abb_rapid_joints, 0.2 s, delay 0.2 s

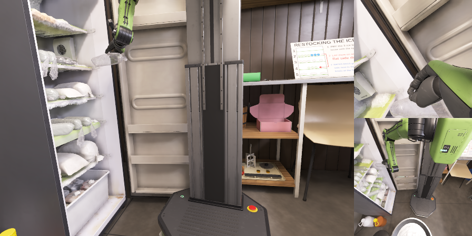R joints -65 51 109 -114 -129, -61 -574 1065, -1 -94 -35, -99 -4 14, 0, tips 14 48 122, 21 56 124, 4 60 125, -13 61 121. Torso joints 913. Base. Camera 818 150 882, -92 -35 -19, -35 94 -5
MoveAbsJ [-65.1,50.8,109.4,-114.2,-128.8], vmax, fine, tool0;
g_MoveTo 0.0;
Set_thumb [14.3,48.5,121.5];
Set_index [21.4,56.1,124.2];
Set_middle [3.8,59.8,125.4];
Set_ring [-12.6,60.6,120.8];
Set_torso [912.7];
Set_base [0.0,0.0,0.0];

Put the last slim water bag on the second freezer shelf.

MoveAbsJ [-65.1,50.7,109.5,-114.3,-128.7], vmax, fine, tool0;
Set_thumb [17.9,61.2,115.4];
Set_index [20.4,49.5,121.3];
Set_middle [4.2,53.8,122.6];
Set_ring [-12.5,59.5,120.4];
Set_base [0.1,0.0,0.0];
